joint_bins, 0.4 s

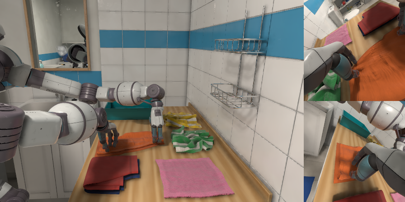R joints 112 45 -104 116 -113 31 -166, 637 15 38, 6 13 -99, 40 90 14, 25, tips 22 35 153, 30 81 155, 6 81 154. L joints 93 21 -55 61 80 -82 -55, 878 83 41, -2 14 -99, -9 99 14, 25, tips 22 -35 153, 30 -81 154, 6 -80 154. Torso joints 411. Base. Camera 732 -986 543, 11 96 -26, 99 -12 1

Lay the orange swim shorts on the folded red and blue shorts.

130 128 129 130 128 133 133 88 128 121 127 128 135 128 128 134 128 127 131 130 133 128 129 134 88 128 135 128 128 121 128 128 120 128 128 128 128 128
